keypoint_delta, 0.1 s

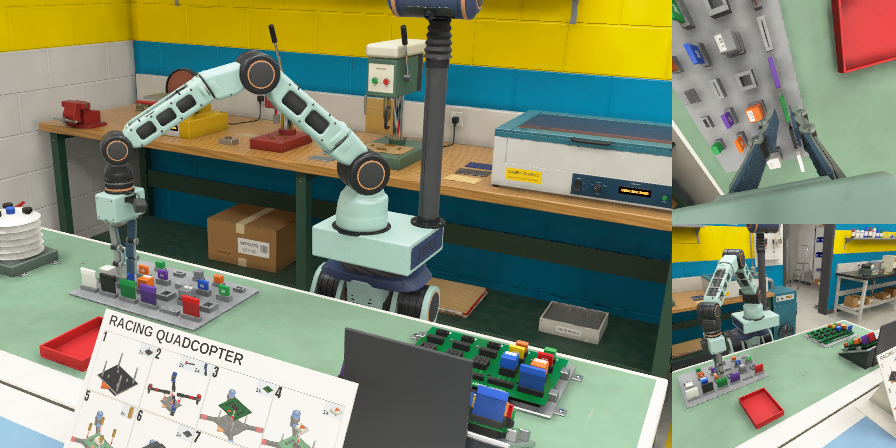R -471 650 1602, 1 100 0, -49 0 -87, 22. Base. Camera 744, 1 32 95, 100 -2 0

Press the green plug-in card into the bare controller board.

R501500500499500500499500500 B500500500
